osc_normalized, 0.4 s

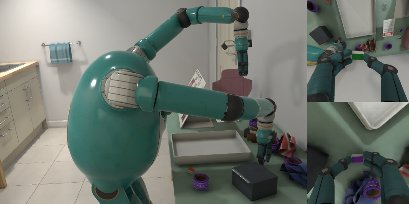R 552 -8 39, 0 0 -100, 61 79 0, 25, tips 0 -22 145, 12 21 147, -12 20 147. L 506 157 387, 7 -2 -100, 22 98 -1, 25, tips 0 21 145, 12 -22 146, -12 -21 146. Base. Camera 134 -1068 660, -2 95 -30, 100 0 -7

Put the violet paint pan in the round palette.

[-0.087, -0.047, 0.364, -0.014, 0.008, 0.224, 0.83, 0.000, 0.000, 0.000, 0.000, 0.000, 0.000, 0.000, 0.000, 0.000, 0.000, 0.000, 0.000, 0.000, 0.000, 0.000, 0.84, 0.000, 0.000, 0.000, 0.000, 0.000, 0.000, 0.000, 0.000, 0.000, 0.000, 0.000, 0.000]
